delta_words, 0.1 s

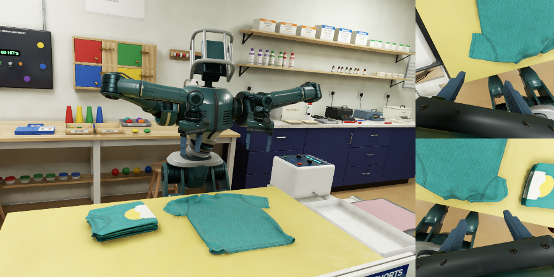R -42 330 1147, -1 100 1, -65 0 -76, 72. L 246 327 1260, 1 100 0, -99 1 11, 75. Base. Camera 1368, 2 23 97, 100 -8 0

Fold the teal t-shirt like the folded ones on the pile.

R left 1 down 39 away 11 cw 3 close 16 L left 34 down 40 ccw 3 close 19 B500500500
